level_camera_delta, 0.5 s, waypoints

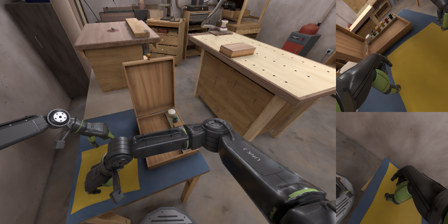R -224 524 123, 2 100 0, -96 2 -29, 27, tips 15 18 124, 15 77 126, 6 43 74, -10 40 66, -22 40 59. L -301 537 317, 0 100 -1, -95 0 -30, 43, tips 15 -7 124, 15 -86 126, 7 -43 74, -10 -40 66, -22 -39 59. Base. Camera 579, 0 71 70, 100 0 0

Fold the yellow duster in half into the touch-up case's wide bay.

R490514491500498501501t500500500m500500500r500500500l500500500 L500501501500500500501t500500500i500500500m500500500r500500500l500500499
